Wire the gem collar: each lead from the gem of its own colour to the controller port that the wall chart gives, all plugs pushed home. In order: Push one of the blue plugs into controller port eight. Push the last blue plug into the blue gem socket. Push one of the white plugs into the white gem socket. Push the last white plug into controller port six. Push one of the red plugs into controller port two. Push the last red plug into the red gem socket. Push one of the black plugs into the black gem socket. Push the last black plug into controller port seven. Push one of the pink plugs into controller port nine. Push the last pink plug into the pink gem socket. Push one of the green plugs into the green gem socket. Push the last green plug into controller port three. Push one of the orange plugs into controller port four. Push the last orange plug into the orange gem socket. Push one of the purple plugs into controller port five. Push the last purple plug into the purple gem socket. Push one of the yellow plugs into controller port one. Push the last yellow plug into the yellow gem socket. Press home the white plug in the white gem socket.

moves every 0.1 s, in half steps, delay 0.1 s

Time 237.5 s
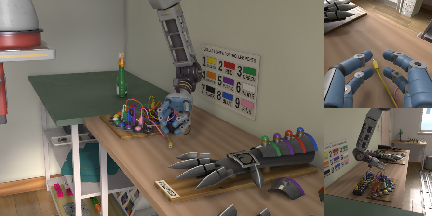C515 R507598552474554420405500531017t518483647i518516647m482517647r482483647e487479578

R500500500
hold
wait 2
R498510496502498501500t500502499i500498499m500498499r500502499
R497520492502496501500t500506498i500493497m500492497r500507497
R496528489500494500500t500502500i500499500m500498500r500502500
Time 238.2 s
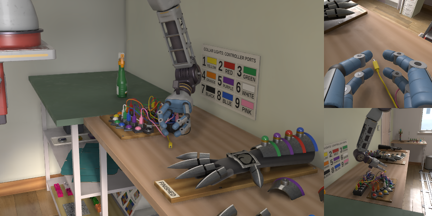C515 R507599551475555420405500530015t518485646i518515646m482516646r482484646e487480578

R498528490498494499500t500502499i500497499m500497499r500503499
R499524492500496500500t500506498i500491497m500492497r500509497
R500516494t500500501i500501500m500500501r500500501
Rt500497502i500504502m500504502r500496502
R500502500
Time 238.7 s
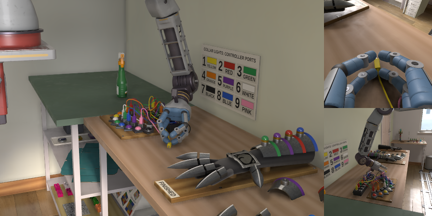C515 R506605549477554419404500527002t518490645i518508644m482509644r482491644e487484577

Rm500506502r500495502
Rm500506503r500495502
Rm500507502r500494502
R500502497m500508502r500494502
R498504496m500508502r500494502
R498504496r500494502
Rm500506503
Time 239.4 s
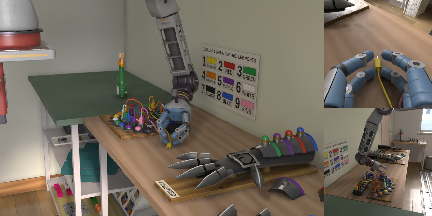C515 R506604549477555419404500527012t518486647i518514646m482514646r482487646e487484577

Rm500506503
Rm500506503
Rt500493500i500507500m500491498r500510498
Rm500484493r500516493
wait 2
Rm500490495
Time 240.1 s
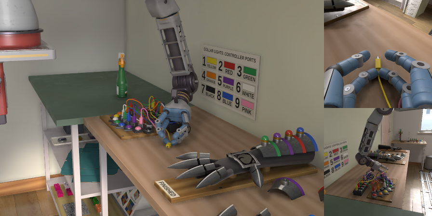C515 R506605549477554419404500527026t518479647i518521646m482509644r482492644e487484577

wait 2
Rm500490496
hold
Rm499491496
Rm499491496
Rm499491496
Rm499491496
R500498500m499491496r500509496
R500482500m499491497
R497460503501502498500m499491496
R494432510511510493500m499490495
R490416518521518491500m499489495
R486412522526522488500m499489494
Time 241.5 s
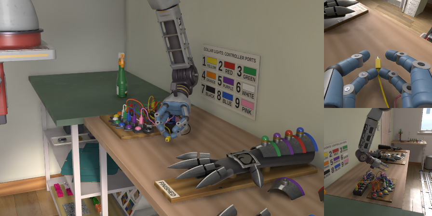C515 R505595550476559423405501531026t518479647i518521646m482508644r482492644e487467576

R485422527525522487500m499489494r500510495
R487428528526524485500m499488494
R488436529526524485500
R488440529524524484500
R488444529524524484500
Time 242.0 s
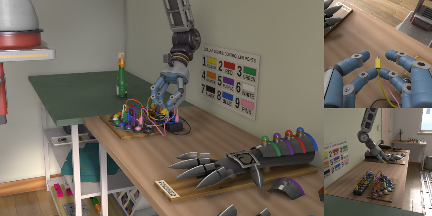C515 R502576558472578445414504550026t518479647i518521646m482508644r482492644e483439570

R488446529524524484500
R488448529524524484500
R487450531524524484500
R485450530523526483500
R485452532523526483500
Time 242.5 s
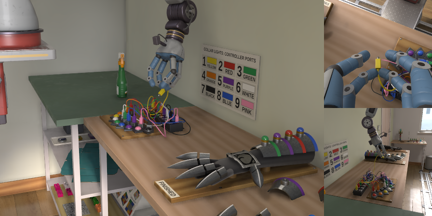C515 R498562567476592469428504569026t518479647i518521646m482508644r482492644e474419563

R484452534523524483500
R483454535523524483500
R480454536521524481500
R479456537521526481500
R476456540521524481500
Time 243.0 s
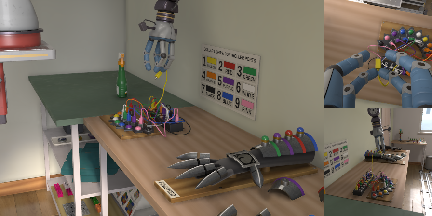C515 R494550577488599492446500584026t518479647i518521646m482508644r482492644e462403558

R472458545523524480500
R467458551523524480500
R456462557523524480500
R448472564523522480500
R436492569520520480500
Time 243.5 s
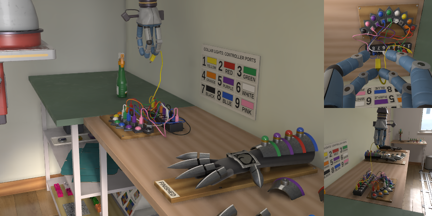C515 R486540591508599512465491593026t518479647i518521646m482508644r482492644e447392558

R432518571516520482500
R437550562510522485500
R450576549503522487500
R464594535497524485500
R475604523496524483500
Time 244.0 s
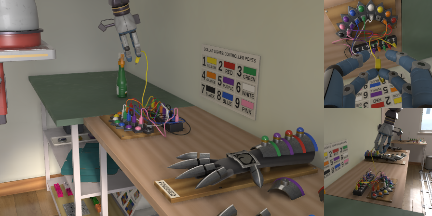C515 R472551606526595517481488597026t518479647i518521646m482508644r482492644e441402579

R478608513496522480500
R476606506494516479500
R458598503490508478500
R443588502490502478500
R448578508493500481500
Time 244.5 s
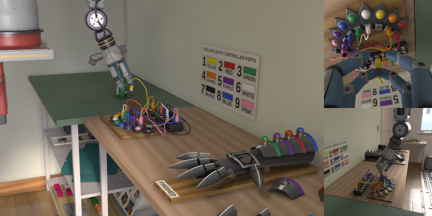C515 R464578608545589505494497600026t518479647i518521646m482508644r482492644e434429606

R470572514497500485500
R490556512499502489500
R500536506
R503516503
R503506500500500500500
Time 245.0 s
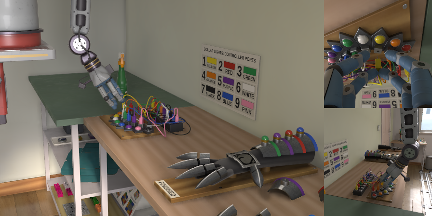C515 R459592610554584503495500600026t518479647i518521646m482508644r482492644e427445615

hold
hold
R502506501498500499500
R502510501
R502512501
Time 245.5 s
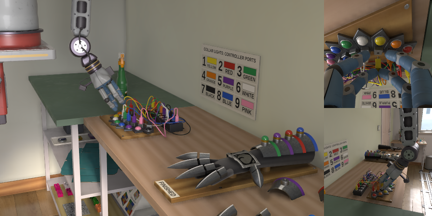C515 R460594610555584502495501600026t518479647i518521646m482508644r482492644e427446616

R500510500
R498510499
R498508499
R500510500
R502512501
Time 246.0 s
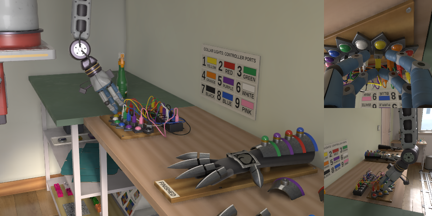C515 R460596610555584502495501600026t518479647i518521646m482508644r482492644e427449616

R500516500
R501518498
R501518498
R503520497
hold
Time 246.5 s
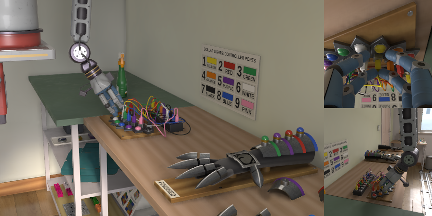C515 R460598610556583502495501600026t518479647i518521646m482508643r482491643e427451617

hold
R501510498t500503499i500499500m500507503r500493503
R501504498t500506499i500495500
R501502498t500505500
R501498498t500504500i500495500m500504502r500496502
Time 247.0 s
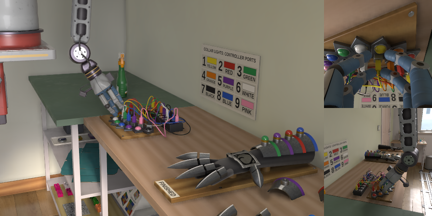C515 R460598610555583502495501600018t518484646i518517647m482514646r482487645e428451617

R494488498t500501500i500497499m500498500r500501501
R486474498t500506497i500490496m500489496r500509497
R480454499t500511495i500484493m500482493r500517493
R479440500i500487495m500486494r500514494
R483430498t500495503i500506503m500505503r500495503
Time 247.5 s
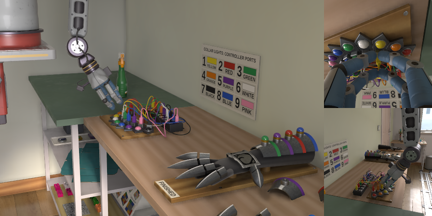C515 R456590609555584502495501600000t518493643i518505642m482506643r482494643e424442615

R487428500i500509505m500508504r500492504
R493432499r500493503
R497442500
R500458500m500502500r500498500
R500474500
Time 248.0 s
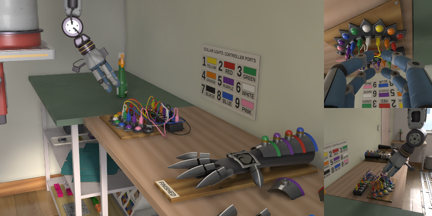C515 R454574609555584502495501600012t518486647i518514647m482513647r482487647e420426609

R502488501
R500496500
hold
R500500500
R500498500
R501484498501500498500
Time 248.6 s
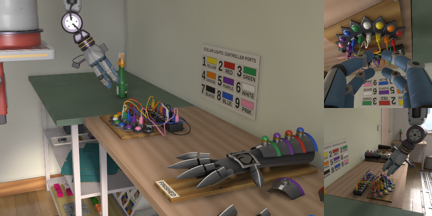C515 R455572609555584502495501600012t518486647i518514647m482514647r482486647e420424608

R502476494
R503502481499496502500
R505540470496492505500
R506568468496488507500
R506578471498486509500
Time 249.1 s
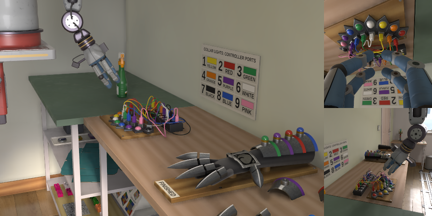C515 R455575605554584503491502600012t518486647i518514647m482514647r482486647e424428609

R510576482501490508500
R513564490503496508500
R513546498
R508528499
R504512501
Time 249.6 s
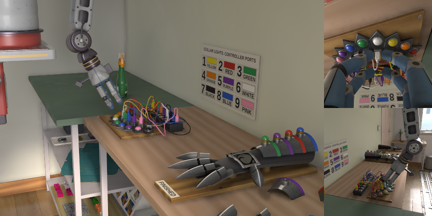C515 R458591602548587507485500599012t518486647i518514647m482514647r482486647e433443613

hold
hold
R500500500
R500502500
R504508501
R507512501
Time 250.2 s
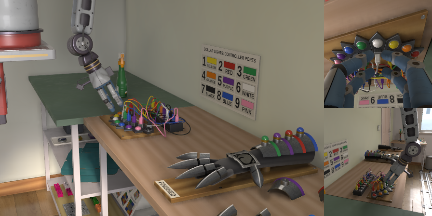C515 R458592602548587507485500599012t518486647i518514647m482514647r482486647e434444613

R510518501
R507520501
R506518500
R503512500
hold
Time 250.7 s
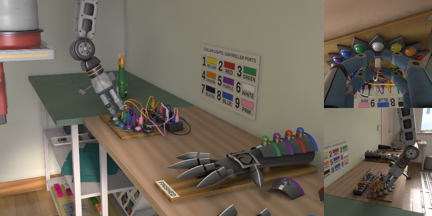C515 R460597602548587507485500599012t518486647i518514647m482514647r482486647e436448613

hold
hold
Rt500493500i500508500m500484493r500516493
hold
Ri500506500m500484493r500516493
Rm500485492r500515492
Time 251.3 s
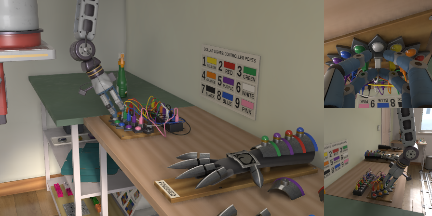C515 R460597602548587507485500599024t518480647i518520647m482508644r482492644e436448613

hold
hold
hold
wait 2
R500504500
R501508498
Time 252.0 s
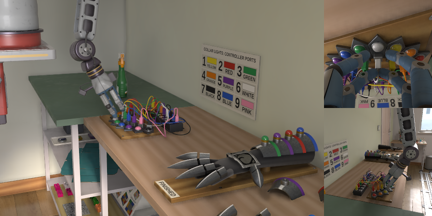C515 R460597602548587507485500599026t518479647i518521647m482508644r482492644e436449613

R501512498
R500514497
R500518497
R501520496
hold
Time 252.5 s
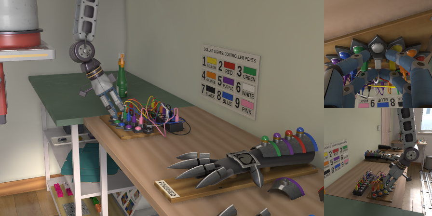C515 R460598602549587508485500599026t518479647i518521647m482509643r482492643e436450614

hold
R500510497t500504500i500496500m500507504r500493504
R501502498t500505500i500494500
R501502498t500505500i500494500
R500500500t500502499i500496498m500499500r500501500
R493488499t500507497i500490496m500489496r500510497
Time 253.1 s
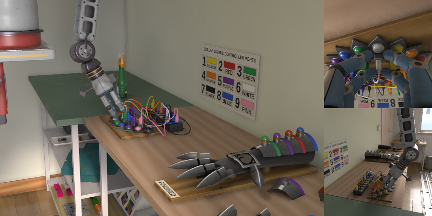C515 R460598602548587507485500599015t518484647i518516647m482515647r482488646e436450614

R489474498t500507497i500490496m500487496r500511496
R483454496t500506498i500491497m500489496r500510496
R483438496t500497503i500505503m500507503r500491503
R484428497t500495503r500491503
R490428499i500507503m500506502
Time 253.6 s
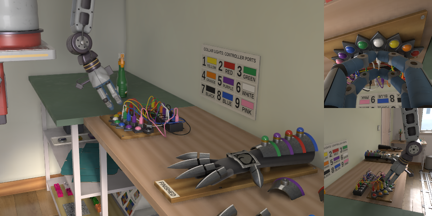C515 R457587601548587507485500599005t518489646i518509645m482510646r482491645e431436611

R494434500
R497442500
R498458499
R500474500
R500488500
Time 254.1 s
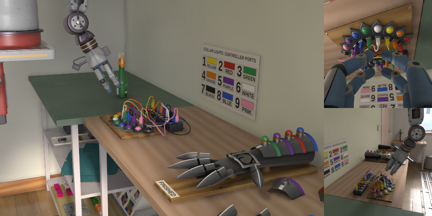C515 R455573601548588507485500599012t518486647i518514647m482514647r482486647e428422604

hold
hold
hold
hold
hold
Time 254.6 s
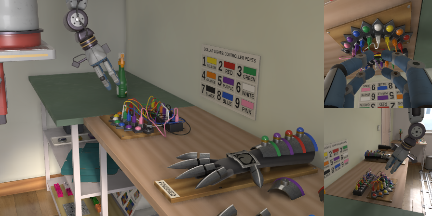C515 R455572601548587507485500599012t518486647i518514647m482514647r482486647e428422604

hold
hold
hold
hold
hold
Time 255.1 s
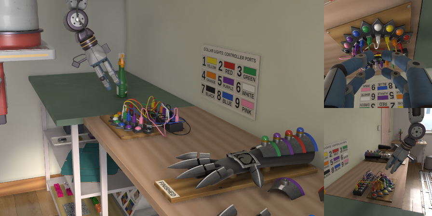C515 R455572601548587507485500599012t518486647i518514647m482514647r482486647e428422604

done
